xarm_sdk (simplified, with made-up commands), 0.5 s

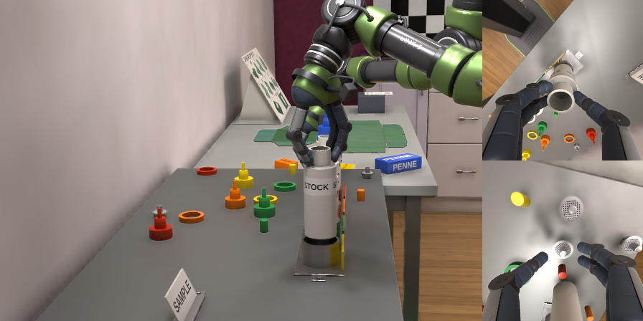R 419 -476 43, -2 0 -100, -96 -27 2, 44, tips 0 -31 145, 12 30 146, -12 30 147. L 395 78 199, -3 -2 -100, 76 65 -3, 29, tips 0 22 145, 12 -23 146, -12 -23 146. Base. Camera 341 1285 483, 15 -96 -23, -99 -15 -3
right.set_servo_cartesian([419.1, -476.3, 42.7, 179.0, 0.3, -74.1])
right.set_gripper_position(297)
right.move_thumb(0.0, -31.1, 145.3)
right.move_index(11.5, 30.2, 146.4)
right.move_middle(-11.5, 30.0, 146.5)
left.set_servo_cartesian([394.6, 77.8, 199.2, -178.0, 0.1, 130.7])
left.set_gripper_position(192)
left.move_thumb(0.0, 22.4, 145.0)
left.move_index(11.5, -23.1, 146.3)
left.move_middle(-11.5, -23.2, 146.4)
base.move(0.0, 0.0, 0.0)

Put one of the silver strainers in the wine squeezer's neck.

right.set_servo_cartesian([420.0, -475.9, 19.4, 178.6, -0.3, -74.1])
right.set_gripper_position(267)
right.move_thumb(0.0, -29.6, 145.1)
right.move_index(11.5, 27.2, 146.4)
right.move_middle(-11.5, 27.2, 146.5)
left.set_servo_cartesian([395.0, 79.3, 180.6, -178.0, 0.1, 130.7])
left.set_gripper_position(92)
left.move_thumb(0.0, 9.9, 141.1)
left.move_index(11.5, -12.6, 143.5)
left.move_middle(-11.5, -12.6, 143.5)
